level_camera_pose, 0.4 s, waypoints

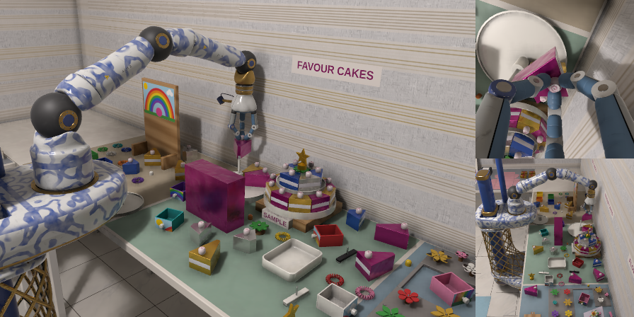R 25 447 1378, -1 100 -2, 84 2 54, 12, tips 0 -14 146, 12 7 146, -12 7 146. Base. Camera 1391, 1 36 93, 100 -2 0
R506612594499600498584502554012t500500500i500500500m500500500 B500500500

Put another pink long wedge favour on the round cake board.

R507621596499600499584501554000t500509496i488494494m512494494
